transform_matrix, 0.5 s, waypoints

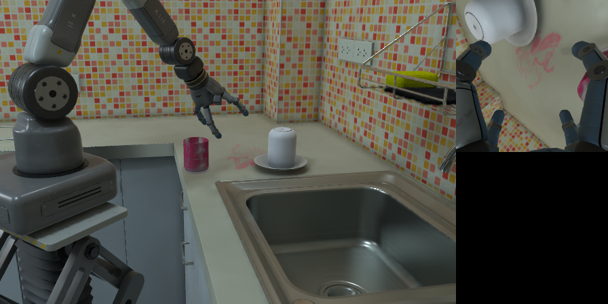R 467 -121 1031, 61 -17 -78, -11 95 -29, 114, tips 0 -64 124, 63 0 124, 0 63 124, -63 0 123. Camera -500 -793 1287, 79 54 -29, 56 -83 1
matrix: -0.787 -0.106 0.607 0.467 -0.257 0.952 -0.167 -0.121 -0.560 -0.288 -0.777 1.031; gripper: 0.114; thumb: 0.000 -0.064 0.124; index: 0.063 0.000 0.124; middle: 0.000 0.063 0.124; ring: -0.063 0.000 0.123

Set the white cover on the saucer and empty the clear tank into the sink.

matrix: -0.659 -0.449 0.603 0.411 -0.614 0.785 -0.086 -0.054 -0.435 -0.427 -0.793 1.018; gripper: 0.112; thumb: 0.000 -0.063 0.123; index: 0.063 0.000 0.123; middle: 0.000 0.063 0.123; ring: -0.062 0.000 0.123
